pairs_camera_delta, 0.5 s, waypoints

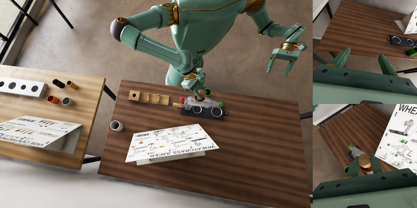R 225 -47 717, 57 67 48, -65 72 -25, 30. L 690 -182 832, -17 93 32, -97 -22 12, 81. Base. Camera 949, -5 -29 -96

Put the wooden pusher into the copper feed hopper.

R: position x=-2 y=+4 z=-1 rotation rx=+4.6 ry=+1.1 rz=-0.5 grip=-30 | L: position x=+0 y=+0 z=+0 | base forward=+0 left=+0 turn_left=+0.0
